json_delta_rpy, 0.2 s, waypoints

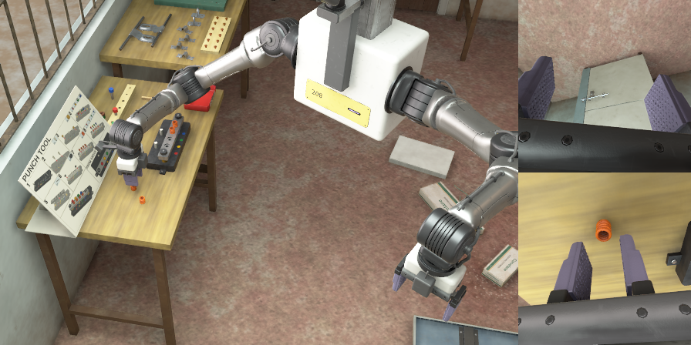R 469 -452 54, 0 1 -100, -87 -49 0, 32. L 577 511 436, 0 0 -100, 0 100 0, 94. Base. Camera 1327 685 1428, -57 -44 -70, -62 78 2

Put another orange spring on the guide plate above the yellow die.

{"right": {"position": {"x": 0.0, "y": 0.0, "z": -20.0}, "rotation": {"roll": 0.0, "pitch": 0.0, "yaw": -0.2}}, "left": {"position": {"x": -0.1, "y": 0.2, "z": -0.2}}, "base": {"forward": -0.1, "left": 0.0, "turn_left": 0.0}}
